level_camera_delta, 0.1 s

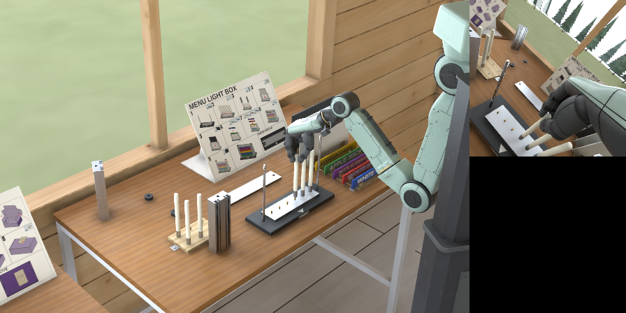R 198 1142 1876, -8 100 3, -84 -8 53, 3, tips 19 43 148, 31 65 150, 8 65 149, -13 52 67. Base. Camera 1344, 0 52 85, 100 1 0

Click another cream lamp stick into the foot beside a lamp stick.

R500503499500500500497t502511497i499494498m500496498r500499500 B500500500
